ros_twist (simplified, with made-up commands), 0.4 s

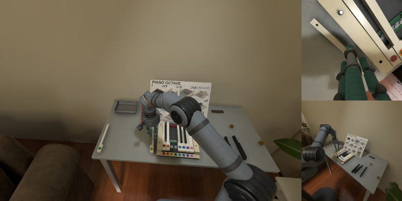R 534 200 52, 0 -10 -100, 4 -99 10, 31. Base. Camera 23 176 799, 74 6 -67, 8 -100 0

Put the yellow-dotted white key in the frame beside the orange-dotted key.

twist: {linear: {x: 0.000, y: 0.001, z: -0.026}, angular: {x: 0.02, y: 0.00, z: 0.00}}
gripper: {position: 0.031}
cmd_vel: {linear: {x: 0.000, y: 0.000}, angular: {z: 0.000}}
